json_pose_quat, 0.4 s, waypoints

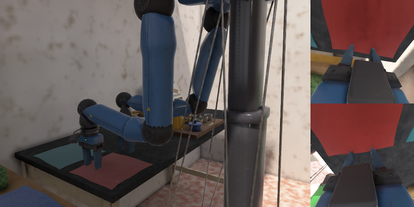R 402 27 849, 0 0 -100, 100 2 0, 50. L 401 223 850, 0 -1 -100, -100 -1 0, 50. Base. Camera -350 798 1255, 59 -79 -18, -80 -60 -3
{"right": {"position": [0.402, 0.027, 0.849], "rotation": [0.001, 0.701, 0.713, 0.002], "gripper": 0.050}, "left": {"position": [0.401, 0.223, 0.850], "rotation": [0.002, 0.709, -0.705, 0.004], "gripper": 0.050}, "base": [0.000, 0.000, 0.000]}

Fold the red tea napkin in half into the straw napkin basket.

{"right": {"position": [0.389, 0.035, 0.818], "rotation": [-0.001, 0.701, 0.713, 0.003]}, "left": {"position": [0.385, 0.232, 0.818], "rotation": [0.002, 0.710, -0.705, 0.002]}, "base": [0.000, 0.001, 0.000]}
